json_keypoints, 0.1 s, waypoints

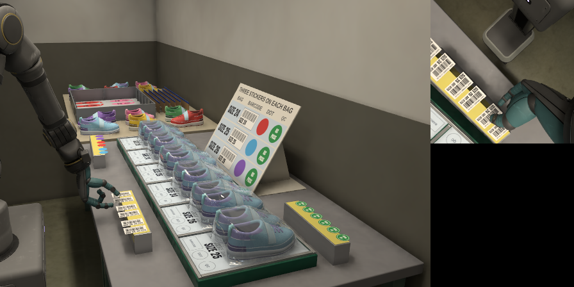R 342 237 28, 87 -1 -49, -49 1 -87, 11, tips 13 23 105, 13 56 105, 5 36 62. Base. Camera 217 -812 505, 35 89 -30, 93 -36 1
{"arm": {"points": [238.0, 238.8, 87.2, 350.1, 236.9, 41.5, 334.7, 237.1, 14.4], "thumb": [12.6, 22.5, 104.6], "index": [12.9, 56.2, 105.2], "middle": [5.2, 36.5, 62.3]}, "base": [0.0, 0.0, 0.000]}

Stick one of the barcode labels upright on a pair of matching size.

{"arm": {"points": [250.5, 238.2, 85.8, 362.0, 235.7, 38.9, 346.4, 236.1, 12.1], "thumb": [13.0, 22.6, 104.0], "index": [13.2, 56.1, 104.8], "middle": [5.2, 36.5, 62.7]}, "base": [0.0, -0.1, 0.000]}
